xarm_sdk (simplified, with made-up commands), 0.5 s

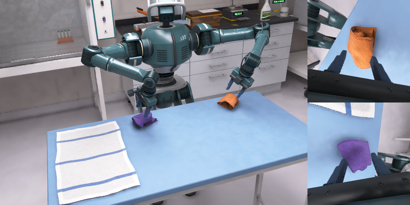R 352 -252 928, -39 -16 -90, -87 -26 42, 61. L 351 251 929, -36 -23 -90, 80 41 -43, 61. Base. Camera 1661 -567 1648, -86 25 -45, 30 95 -5
right.set_servo_cartesian([351.6, -252.4, 927.6, 154.8, -2.3, -72.3])
right.set_gripper_position(470)
left.set_servo_cartesian([351.0, 251.3, 929.5, -154.8, 1.9, 118.1])
left.set_gripper_position(469)
base.move(0.0, 0.0, 0.0)

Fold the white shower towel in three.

right.set_servo_cartesian([319.3, -266.3, 944.4, 180.1, -0.5, -81.7])
right.set_gripper_position(509)
left.set_servo_cartesian([322.6, 229.7, 946.0, -180.1, 0.6, 108.0])
left.set_gripper_position(508)
base.move(0.1, 0.0, 0.0)
